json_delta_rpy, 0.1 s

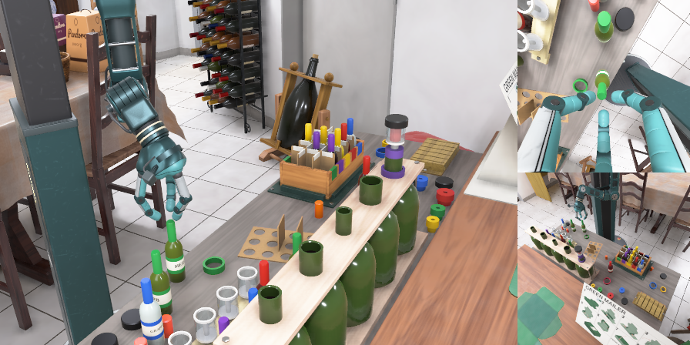R 49 -299 169, 0 0 -100, -46 89 0, 29, tips 0 -23 152, 20 11 152, -19 11 152. Base. Camera -242 -1294 751, 41 80 -44, 88 -47 -4

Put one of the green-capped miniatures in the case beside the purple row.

{"arm": {"position": {"x": -0.5, "y": -0.4, "z": -7.1}}}
